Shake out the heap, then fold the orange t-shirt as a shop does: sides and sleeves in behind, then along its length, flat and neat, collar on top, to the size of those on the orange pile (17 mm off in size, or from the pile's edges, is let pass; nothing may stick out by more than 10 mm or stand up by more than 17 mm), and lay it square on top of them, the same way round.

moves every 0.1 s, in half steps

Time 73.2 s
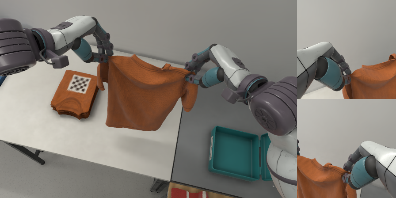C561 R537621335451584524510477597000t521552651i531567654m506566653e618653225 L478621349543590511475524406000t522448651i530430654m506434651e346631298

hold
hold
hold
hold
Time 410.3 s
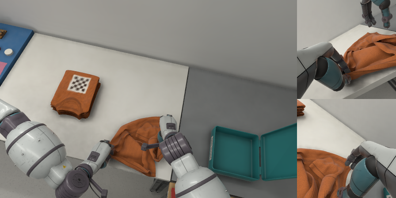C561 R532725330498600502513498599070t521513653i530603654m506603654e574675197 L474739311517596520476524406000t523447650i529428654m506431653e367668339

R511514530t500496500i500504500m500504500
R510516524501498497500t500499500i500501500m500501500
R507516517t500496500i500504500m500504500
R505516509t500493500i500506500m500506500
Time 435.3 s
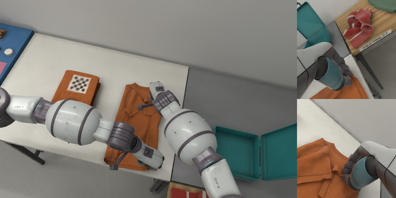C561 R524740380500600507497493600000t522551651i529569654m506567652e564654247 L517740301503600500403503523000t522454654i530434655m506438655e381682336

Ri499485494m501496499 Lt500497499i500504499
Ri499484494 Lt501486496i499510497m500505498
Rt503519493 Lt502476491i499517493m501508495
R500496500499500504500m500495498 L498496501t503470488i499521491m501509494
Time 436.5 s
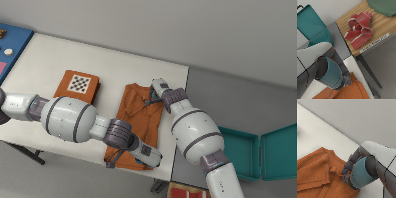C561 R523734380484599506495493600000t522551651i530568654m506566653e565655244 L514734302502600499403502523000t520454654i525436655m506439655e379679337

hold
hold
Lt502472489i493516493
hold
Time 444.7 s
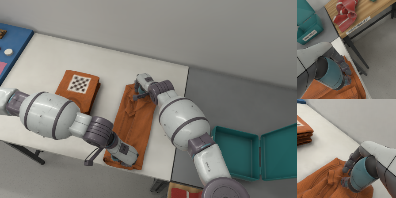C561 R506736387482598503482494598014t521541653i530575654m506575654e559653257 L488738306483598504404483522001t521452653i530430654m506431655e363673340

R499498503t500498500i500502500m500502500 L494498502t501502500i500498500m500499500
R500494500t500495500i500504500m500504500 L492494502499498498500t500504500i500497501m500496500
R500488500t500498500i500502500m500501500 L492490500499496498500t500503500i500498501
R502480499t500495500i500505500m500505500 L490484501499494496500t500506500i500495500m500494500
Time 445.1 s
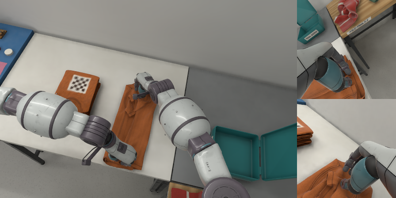C561 R505734388482598503482493598022t521537653i530579654m506579654e559652257 L486736306484599504403484520010t521457653i530427654m506427654e361672340

R502476499t500499500i500502500m500502500 L488480502498490494500t500502500i500499500m500499500
R503474497t500496500i500504500m500505500 L485476505498486492500t500504500i500497500m500497500
R501472497t500496500i500504500m500504500 L486476502499486490500t500502500e465484501
R503474497 L487476504500486492500t500505500i500495500m500495500e471484501
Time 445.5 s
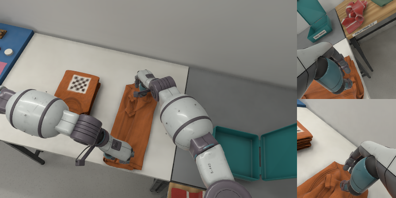C561 R506729387482598503482493598030t521533653i530583654m506584654e560651255 L484732306490599501401490512017t521461653i530424654m506424654e355670340

R503476497i500501500m500501500 L489480504500486492500t500501500i500499500m500498500e473490500
R506482494i500501500 L489486504498484494500t500504500i500496500m500496500
R504480492500502500500 L489486504498482494500t500502500i500499500m500499500
R505486482 L487490500498478494500t500505500i500495500m500495500
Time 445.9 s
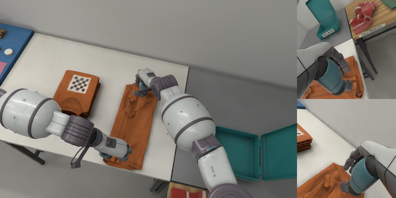C561 R507724385482598503483494598034t521531653i530585654m506585654e560649253 L481728307495600499400495498024t521464653i530420654m506420654e349668341

R507484475500504500500 L489488499496476493500t500501500i500499500m500499500
R509486468 L489488499496474493500t500503500i500496500m500496500
R508486464499504503500 L489490499496474495500i500499500m500499500
R508486458499504503500 L487492500496472495500t500503500i500498500m500498500
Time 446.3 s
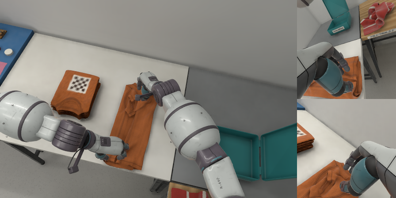C561 R509721378481598504486493599034t521531653i530586654m506585654e563649246 L479726307501600496402500478031t521467653i530417654m506416654e344669340

R509486455498506501500 L489492499496470495500e489496499
R508488451498506501500 L489492497496470495500e491492499
R509488449499506503500m500501500 L489492497498468494500i500499500m500499500
R509486449499506503500 L489492497498468494500
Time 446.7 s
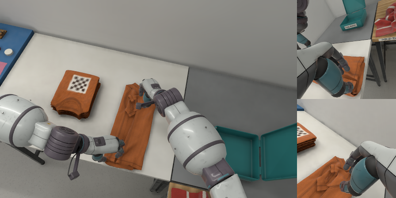C561 R510718369481598504490493599034t521531653i530586654m506585654e567649235 L477724307506600494409503458033t521469653i530416654m506416654e342668340

R509490447498506501500 L489494497496470495500
R509490449498506501500 L489494499494470495500
R508490451 L491494497495470497500
R507490454498504501500e512528452 L492494496497472497500e508490500
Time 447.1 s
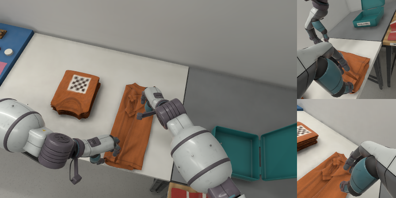C561 R512716358480598505494494600035t521531653i530586654m506586654e570653224 L475722306511599492422504438034t521469653i530415654m506415654e342670340

R507490456498506501500 L492494496499476496500
R508492460499506503500 L493494498497478497500
R506494465 L493496498497480499500
R506494471498502501500 L493498498497482499500
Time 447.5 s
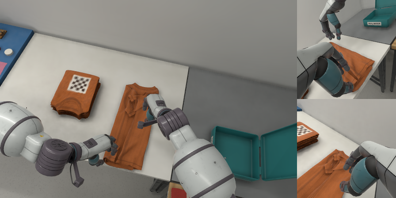C561 R514714349479598506498494600035t521531653i530586654m506586654e573659214 L473721305516599493434505425034t521469653i530415654m506415654e343669340

R503496476498502501500 L496498499499486498500
R502496487498502501500 L498498501500492500500
hold
L500500500
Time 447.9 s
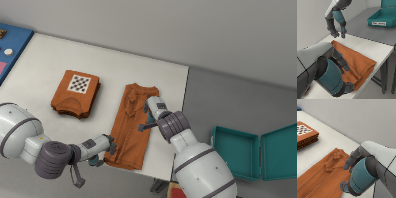C561 R515713345479598505500495600035t521531653i530586654m506586654e573661211 L473721305517598493439505421034t521469653i530415654m506415654e344669340

hold
R499502503i500499500m500499500
R497504509501506497500t501502500
R494506521501512496500t501506499i500497499m500498499
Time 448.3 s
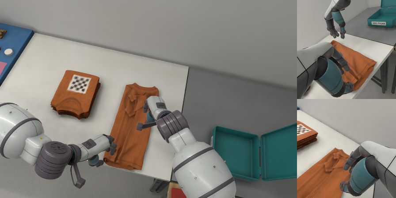C561 R514713346480598505501495600034t521531653i530585654m506585654e573660212 L473721305517598493439505421034t521469653i530415654m506415654e344669340

R489508531501514496500t500502500i500498500m500498500
R486508536502518493500t500502500
R485510540504520492500t501509498i500494499m500497499
R484510543504522492500t500501500i500499500m500498500
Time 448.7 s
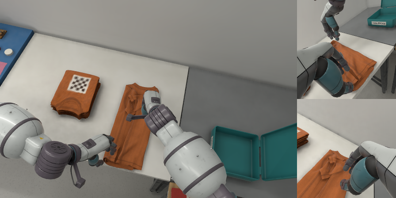C561 R512716355485598509516493598023t522539652i530580654m506582654e571653221 L473721305516598493439505421034t521469653i530415654m506415654e344669340

R485512545501524491500t500502501i500497501m500496501
R483514547501524491500m500497501
R483514547503524491500t500502500i500496500m500495500
R483514545503524491500t500503499m500498499
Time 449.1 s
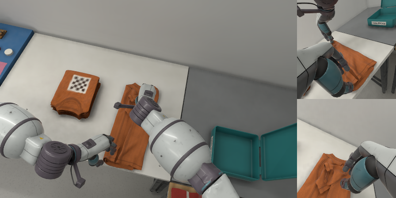C561 R508719365493599512533491594019t522539653i530578655m506578654e566645236 L473721305516598493439505421034t521469653i530415654m506415654e344669340

R486514542503522491500t501511497i500492498m500496499e471482570
R487516540502520493500t499501500i500497500m500498500
R490518535502518493500t499501501i500497500m500496500
R490518528502514493500i500499501m500497501
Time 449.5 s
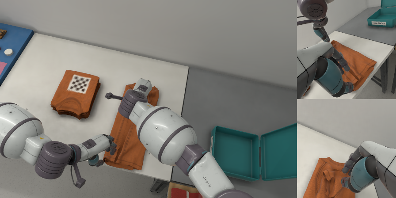C561 R506722374500599514545488588012t521542653i530574654m506574654e560642250 L473721305516598493439505421034t521469653i530415654m506415654e344669340

R493518519501510496500t500499500i500499500m500499500
R495520512501506497500t501506498i500495499m500498499
R499524504t500501500i500499500m500499500
R500528500t500501500i500499500m500499500
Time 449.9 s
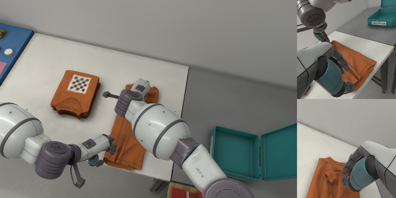C561 R505727376502599514549486586007t522545652i530571654m506572654e557642255 L473721305516598493439505421034t521469653i530415654m506415654e344669340

R500534500t500504499i500498499m500498499
R500536500t501510497i500494498m500496499
R500538500t501508498i500495498m500497499
R500536500t500503499i500498499
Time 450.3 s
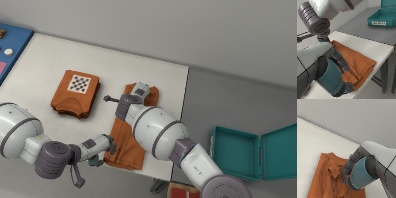C561 R505735376502599515549486586000t522551651i530567653m506569653e557644257 L473721305516598493439505421034t521469653i530415654m506415654e344669340

R500530500t499493503i500505502m500503501
R502522499t499490503i500507502m500506502
R503512501498500501500m500505501
R504504505494500502500
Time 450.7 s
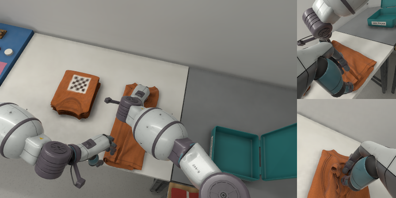C561 R505739376502599514549487586009t522545653i530573654m506574654e557646259 L473721305517598493439505421034t521469653i530415654m506415654e344669340

R502502506495500504500t499491501i500505500m500504500
R502504506495500504500t499494500i500502500m500501500
R504504507t499491500i500504500m500504500
R504502507496500501500m500501500
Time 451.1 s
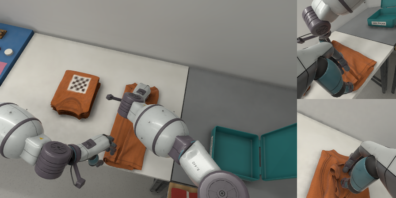C561 R506739378500599510549491587018t522539653i530577654m506577654e556645260 L473721305517598493439505421034t521469653i530415654m506415654e344669340

R504502505496500501500t499490500i500505500m500505500
R504504505t499492501i500503500m500503500
R504502505498500501500t500489501i500506500m500506500
R504502505t500492501i500504500m500503500
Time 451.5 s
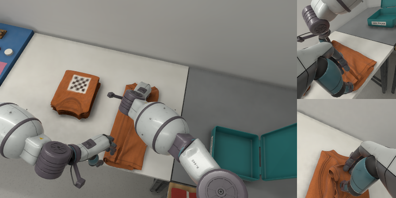C561 R507739379499600508549493587028t521532653i530581654m506581654e555645261 L473721305517598493439505421034t521469653i530415654m506415654e344669340

R504502505498500501500t500489500i500506500m500506500
R504502505t500494500i500503500m500503500
R502502506498500501500t500492500i500505500m500505500
R502502506
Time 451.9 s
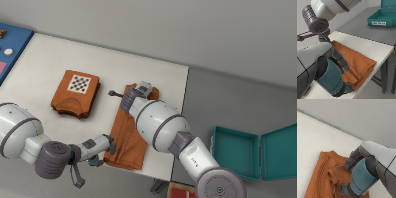C561 R507739380498600506549495587043t521524653i530587654m506587654e555645262 L473721305516598493439505421034t521469653i530415654m506415654e344669340

R504502505t500492500i500506500m500506500
R504502505501500502500t500494500i500503500m500504500
R502502506499500503500t500492500i500506500m500506500
R502502506t501495500i500504500
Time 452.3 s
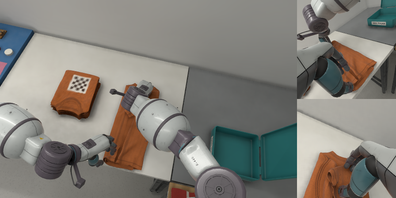C561 R508739381497600506549497587055t521517653i530593654m506593654e555645262 L473721305516598493439505421034t521469653i530415654m506415654e344669340

R504502505t501492500i500506500m500506500
R504502505t501495500i500503500m500503500
R504502505500500500500t501493500i500505500m500505500
R502502506t500496500m500503500
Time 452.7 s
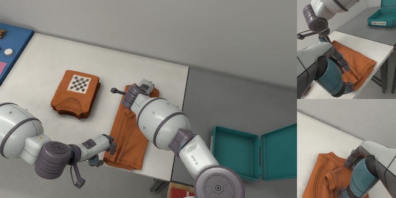C561 R509739382497600505549497587066t522512653i530598654m505598654e554645263 L473721305517598493439505421034t521469653i530415654m506415654e344669340

R502502506t500494500i500506500m500506500
R502502506498500501500t500497500i500503500m500503500
R504502505t501495500i500505500m500506500
R504502505t501497501i500502501
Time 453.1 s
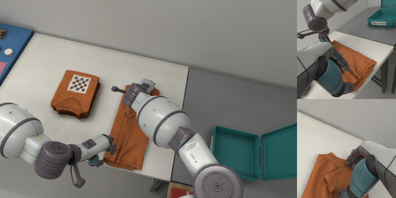C561 R509739383496600504549498587073t521509653i530602654m505602654e554644264 L473721305517598493439505421034t521469653i530415654m506415654e344669340

R504502505t501495500i500505500m501508500
R504502505t500498501i500502500m501505501
R504502505t500495500i500504500m500504500
R502502506t500497500m500501500
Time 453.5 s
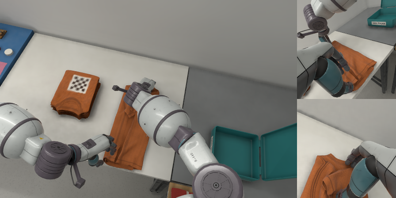C561 R510739384496600504549498587084t522504653i530608655m506609654e553645264 L473721305517598493439505421034t521469653i530415654m506415654e344669340

R502502506500500500500t500494500i500506500m500504500
R504502505i500505500m500504500
Rt501496500
R501500502
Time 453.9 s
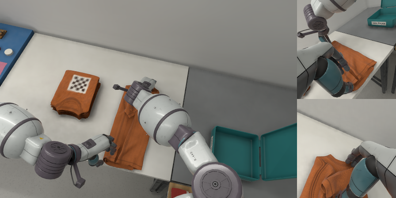C561 R510739385496600504549499587093t522500653i530613655m506613654e553645265 L473721305517598493439505421034t521469653i530415654m506415654e344669340

R501492502t500500499
R501484502e504498492
R501476502t500501500e504498492
R501470502t500502501
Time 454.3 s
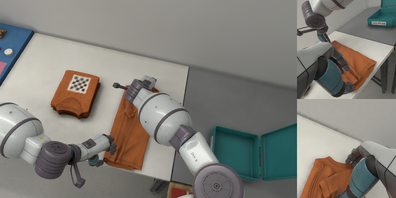C561 R510736385496600504549499587093t522500653i530613655m506613654e553644264 L473721305516598493439505421034t521469653i530415654m506415654e344669340

R501464502t500503501
R501466502
R499470503
R501472502i500499500m500499500
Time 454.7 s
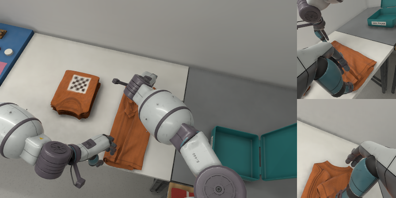C561 R510728386496600504549498587091t522502654i530613655m506613654e553641263 L473721305517598493439505421034t521469653i530415654m506415654e344669340

R500472494500496500500
R501474483501494502500t500506500i500497500m500498500
R503474468501490504500t500502500i500498500m500497500
R505474455503486503500t499504500i500496500m500495500
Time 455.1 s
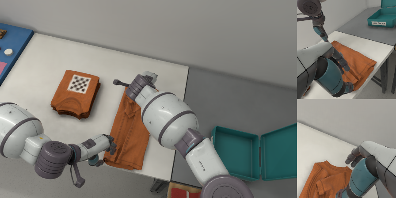C561 R510723382495600504545498589085t522506654i530611655m506612654e556640257 L473721305517598493439505421034t521469653i530415654m506415654e344669340

R506476444504482505500t499503500i500496500m500495500
R506476437504480505500t500505500i500494500m500494500
R504478434502478508500t500507500m500495500e541530416
R504480432502478508500t500509500i500495500m500494500e538538415
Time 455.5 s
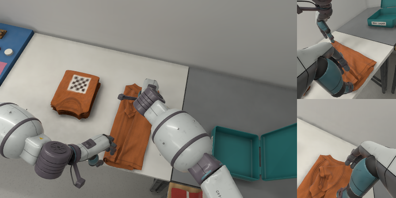C561 R511718369491599507532497595074t522510654i530605655m506605654e564644240 L473721305517598493439505421034t521469653i530415654m506415654e344669340

R505480436502480506500t500510500i500495500m500495500
R505484442502480506500t500509500i500494500m500495500
R504484453502484506500t500502500i500495500m500495500
R503490461501488504500t500502500i500495500m500495500
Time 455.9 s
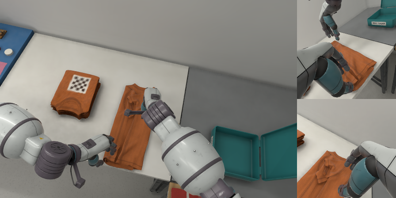C561 R512714356487599508518495598058t522520654i530598655m506598654e570651224 L473721305517598493439505421034t521469653i530415654m506415654e344669340

R502494480501492502500t500503500i500495500m500495500
Rt500504499m500499499
R500500500t501512498i500492499m500497499
Rt500499500i500499500m499500500
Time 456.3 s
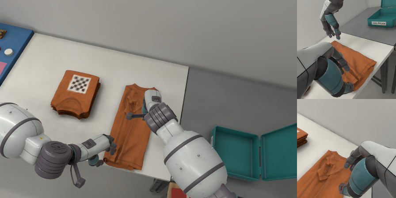C561 R513713354486599508515494599048t522525653i530592655m506594654e571653221 L473721305517598493439505421034t521469653i530415654m506415654e344669340

R498500501t500503500i500497500m500498501
R494504508502494499500t499497501i500501500m500499501
R488508514503488497500t500501500i500498500m501500500
R481512520505484496500t500509499i500493499m500497499
